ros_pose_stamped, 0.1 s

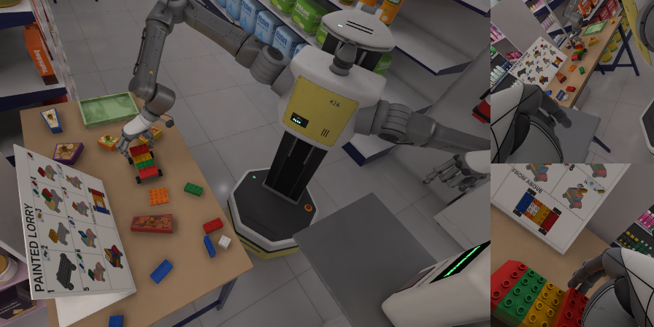R 488 -510 64, 1 1 -100, 87 -50 0, 77, tips 11 4 133, 26 98 135, 7 97 135, -11 45 64. L 270 397 379, 0 1 -100, -42 91 1, 55, tips 11 -2 134, 16 -100 136, 7 -47 80, -11 -44 71. Base. Camera 923 55 867, -60 -20 -77, -49 86 16
right_pose: {position: {x: 0.4876, y: -0.5101, z: 0.0643}, orientation: {x: -0.865, y: -0.501, z: -0.004, w: 0.001}}
right_gripper: {position: 0.0766}
right_thumb: {thumb_x: 0.0111, thumb_y: 0.0045, thumb_z: 0.1335}
right_index: {index_x: 0.0258, index_y: 0.0975, index_z: 0.1351}
right_middle: {middle_x: 0.0072, middle_y: 0.0969, middle_z: 0.1348}
right_ring: {ring_x: -0.0109, ring_y: 0.0445, ring_z: 0.0638}
left_pose: {position: {x: 0.2704, y: 0.3969, z: 0.3789}, orientation: {x: 0.216, y: -0.976, z: -0.003, w: 0.000}}
left_gripper: {position: 0.0550}
left_thumb: {thumb_x: 0.0106, thumb_y: -0.0020, thumb_z: 0.1338}
left_index: {index_x: 0.0162, index_y: -0.0997, index_z: 0.1355}
left_middle: {middle_x: 0.0066, middle_y: -0.0467, middle_z: 0.0802}
left_ring: {ring_x: -0.0111, ring_y: -0.0438, ring_z: 0.0713}
base: {forward: 0.0000, left: 0.0000, turn_left: 0.000}

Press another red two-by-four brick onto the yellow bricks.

right_pose: {position: {x: 0.4878, y: -0.5102, z: 0.0642}, orientation: {x: -0.866, y: -0.501, z: -0.004, w: 0.001}}
right_gripper: {position: 0.0822}
right_thumb: {thumb_x: 0.0110, thumb_y: 0.0019, thumb_z: 0.1334}
right_index: {index_x: 0.0258, index_y: 0.0995, index_z: 0.1351}
right_middle: {middle_x: 0.0072, middle_y: 0.1005, middle_z: 0.1354}
right_ring: {ring_x: -0.0109, ring_y: 0.0435, ring_z: 0.0698}
left_pose: {position: {x: 0.2706, y: 0.3969, z: 0.3786}, orientation: {x: 0.216, y: -0.976, z: -0.003, w: 0.000}}
left_gripper: {position: 0.0549}
left_thumb: {thumb_x: 0.0102, thumb_y: -0.0027, thumb_z: 0.1338}
left_middle: {middle_x: 0.0066, middle_y: -0.0467, middle_z: 0.0803}
left_ring: {ring_x: -0.0111, ring_y: -0.0441, ring_z: 0.0705}
base: {forward: -0.0001, left: 0.0001, turn_left: 0.000}
